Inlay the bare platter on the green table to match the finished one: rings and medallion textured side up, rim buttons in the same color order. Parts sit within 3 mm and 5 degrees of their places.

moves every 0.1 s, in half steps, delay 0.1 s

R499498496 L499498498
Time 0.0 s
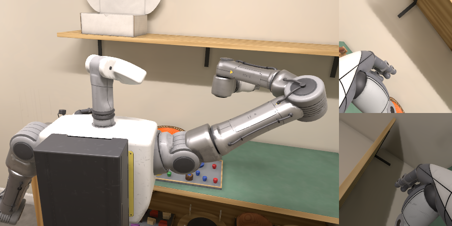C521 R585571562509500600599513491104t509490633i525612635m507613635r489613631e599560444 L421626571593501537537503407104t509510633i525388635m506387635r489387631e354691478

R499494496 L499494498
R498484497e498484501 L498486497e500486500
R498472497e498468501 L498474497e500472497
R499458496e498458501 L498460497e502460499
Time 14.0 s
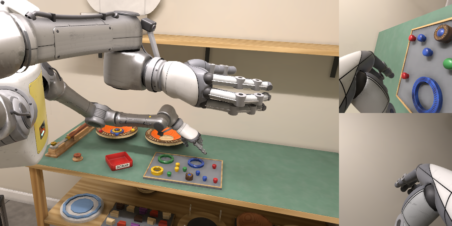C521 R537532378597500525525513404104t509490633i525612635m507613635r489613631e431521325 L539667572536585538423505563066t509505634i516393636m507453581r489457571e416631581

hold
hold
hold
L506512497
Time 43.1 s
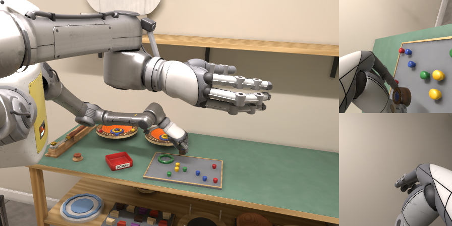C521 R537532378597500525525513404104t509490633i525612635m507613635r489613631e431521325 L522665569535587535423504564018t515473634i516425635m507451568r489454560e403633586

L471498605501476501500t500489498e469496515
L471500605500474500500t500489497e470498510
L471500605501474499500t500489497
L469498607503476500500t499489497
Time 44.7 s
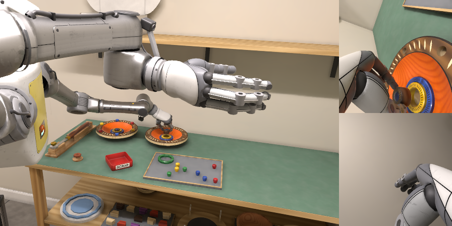C521 R537532379597500525525513404104t509490633i525612635m507613635r489613631e431521325 L502673641516587547404504526018t515473634i516425635m507451568r489454560e388622598

Lt498489497
Lt498489497
Lt498489498
Lt498489498
L499498499t498489498
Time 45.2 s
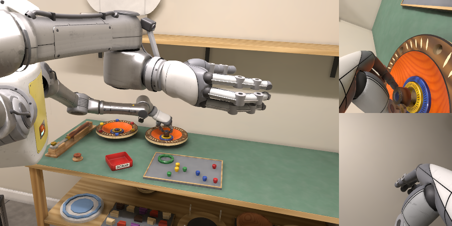C521 R537532379597500525525513404104t509490633i525612635m507613635r489613631e431521325 L502675641516587547404504526018t515473634i516425635m507451568r489454560e388623598

L500498497t498489497
Lt498489497
Lt498489497
Lt498489497
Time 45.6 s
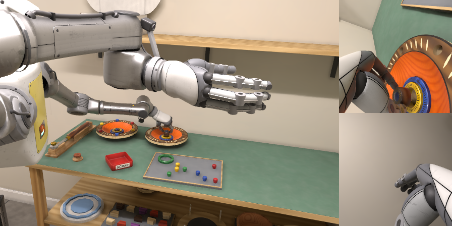C521 R537532379597500525525513404104t509490633i525612635m507613635r489613631e431521325 L502675641516587547404504526018t515473634i516425635m507451568r489454560e388623597

Lt498489498i502511498
Lt498489498
L497500497t498489498
L497506497t498489497
L499510499t498489497
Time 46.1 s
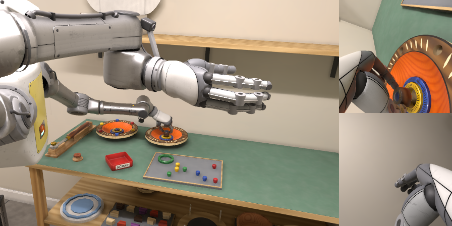C521 R537532379597500525525513404104t509490633i525612635m507613635r489613631e431521325 L502675641516587547404504526018t515473634i517426635m507451568r489454560e388623597

L497508500t498489497
L499506499t498489497
L499508499t498489497
L499508499t498489497
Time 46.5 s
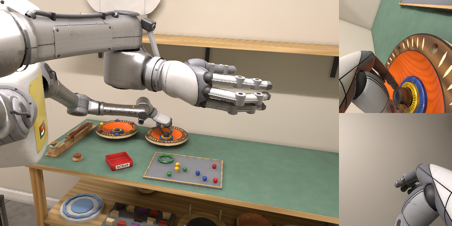C521 R537532379597500525525513404104t509490633i525612635m507613635r489613631e431521325 L502677641516587547404504526018t515473634i517426635m507451568r489454560e388624597

L497508500t498489497
L497508500t498489498
Lt498489498
Lt498489498
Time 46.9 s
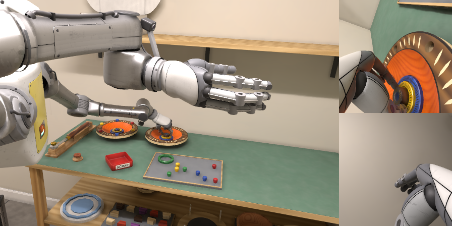C521 R537532379597500525525513404104t509490633i525612635m507613635r489613631e431521325 L502679641516587547404503526018t515473634i517426635m507451568r489454560e389625596

Lt498489497
L499498499t498489497
Lt499494499i501505499
Lt500500501i500501500
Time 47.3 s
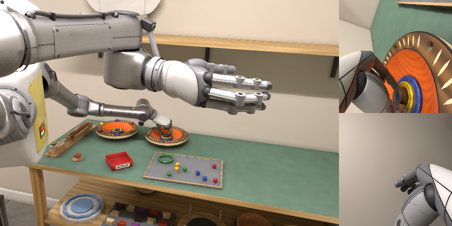C521 R537532379597500525525513404104t509490633i525612635m507613635r489613631e431521325 L502679641516587547404503526018t515473634i517426635m507451568r489454560e389625596

Lt500501500i500499500
hold
Lt500501500i500499500
Lt500501500i500499500
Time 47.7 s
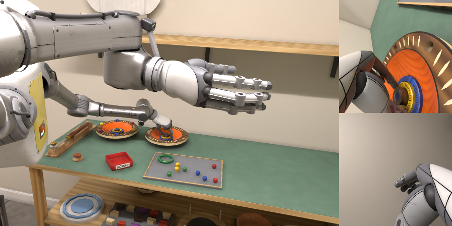C521 R537532379597500525525513404104t509490633i525612635m507613635r489613631e431521325 L502679641516587547404503526021t514475634i517424636m507451568r489454560e389625596

Lt499504500i500496500
Lt499505500
Lt500503500m500501504r500501503
Lm500501506r500502506
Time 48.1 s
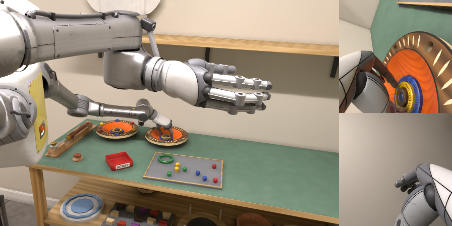C521 R537532379597500525525513404104t509490633i525612635m507613635r489613631e431521325 L502679641516587547404503526027t514479634i517420636m507451568r489454560e389625596

Li499500500m500500506r500503507
Lm500500507r500501506
Lm500500506r500500505
Lm500501505r500500503
